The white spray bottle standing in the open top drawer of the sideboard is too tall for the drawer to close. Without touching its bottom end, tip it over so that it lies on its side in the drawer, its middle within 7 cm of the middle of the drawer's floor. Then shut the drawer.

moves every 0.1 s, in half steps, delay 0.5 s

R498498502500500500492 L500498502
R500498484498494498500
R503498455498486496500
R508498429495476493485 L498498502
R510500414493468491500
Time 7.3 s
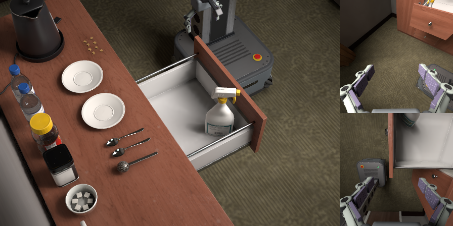C555 R527819567500600500414500450106e464731609 L688819624472568432408502540106e669765734

R514502410491460489489
R514502412491456489500
R513502416491456489490
R511500420489456489500
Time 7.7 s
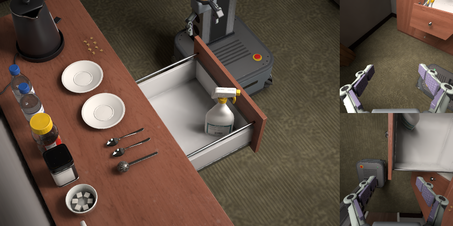C555 R527819560502600499417501444093e466746614 L688818624472568432408502540106e669765734

R511502422488456487491
R509506422488456487500
R509510420488456487494
R509516418488456487500
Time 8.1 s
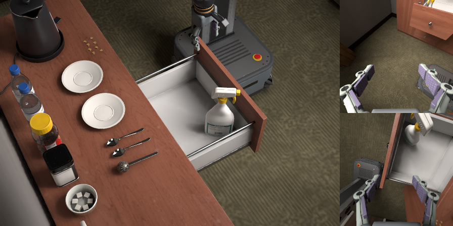C555 R530819547509600497431504427081e474759614 L688818623472568432408502540106e669765734

R510522414488456487500
R512530410489456489500
R512534412489462491500
R511534420491470493500
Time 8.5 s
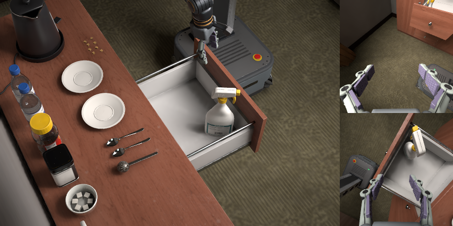C555 R532820533518598496453505412067e485766609 L688818624472568432408502540106e669765734

R509528441493480495500
hold
R501504490
hold
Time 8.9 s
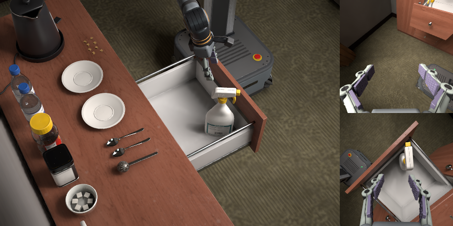C555 R534825518527596497479503402064e498769600 L688818624472568432408502540106e669765735

hold
R498498500
hold
hold
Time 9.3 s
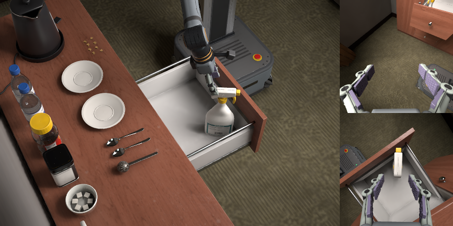C555 R536829508531595498490501400064e512763590 L688819623472568432408502540106e669765735

L500500502
R498496504e498508500 L498506502e498512496
Re494518501 L498516502e498522498
R498496502e492528501 L498528502e500532498
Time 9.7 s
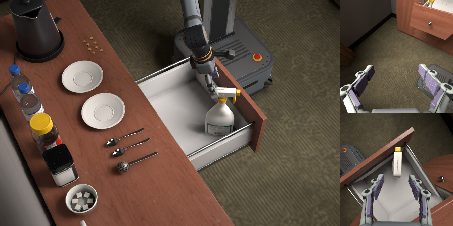C555 R535829508530595497490500400064e512763590 L688818624472568432408502540106e669765735

Re490534499 L500534502e500540498
Re490538499 L500540502e500544498
Re490538499 L500540502e500544498
Re492536499 L498538502e500542498
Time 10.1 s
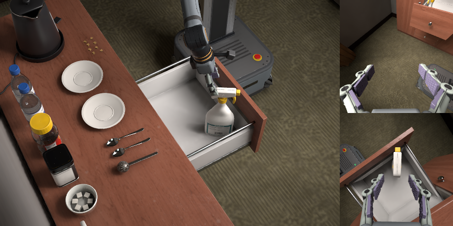C555 R535829508530595497490500401064e511765590 L688820624472568432408502540106e669766734

Re496528496 L498532502e500536498
R500500502 L498524502e498528498
hold
L500504502
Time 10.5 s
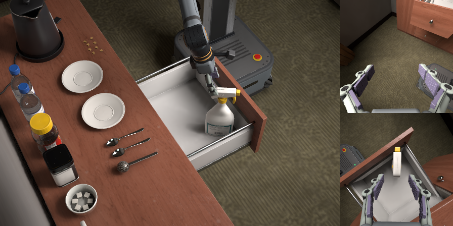C555 R535829508530595497490500401064e510769590 L688826623472568432408502540106e669771734

hold
hold
R504518502498500500495
R510536499498500498491
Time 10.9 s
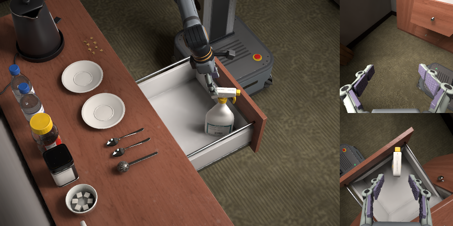C555 R535829508530595497490500401064e508775590 L688831623472568432408502540106e669777735

R516548498
R516546498500500498493
R514540500
R510532501
R506520501
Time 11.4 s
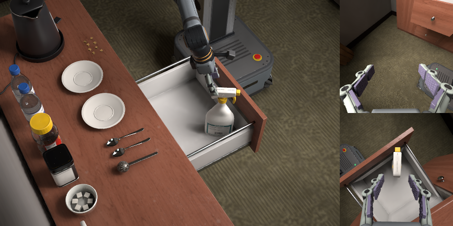C555 R536830508530595497490500401064e508776590 L688832623472568432408502540106e669778734

hold
hold
R500496502498500500460
R500498502498500500460
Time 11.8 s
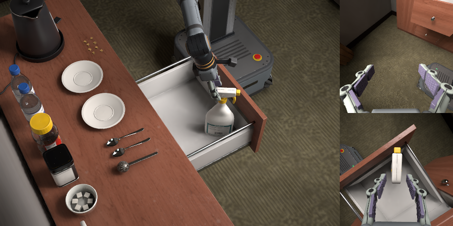C555 R539839507531595497490500400053e513776589 L688832623472568432408502540106e669778734

R500498502500500500460
R498498502500500500460
R498498502500500500461
hold
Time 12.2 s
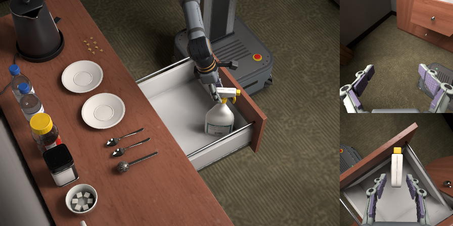C555 R539841507531595497490500400053e514776589 L688832623472568432408502540106e669778734

hold
hold
hold
hold
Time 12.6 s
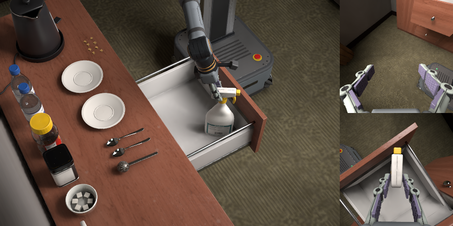C555 R539841507531595497490500400026e514776589 L688832623472568432408502540106e669778734

hold
R498496502
R496496502
R496494502
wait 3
R491494507498506496500
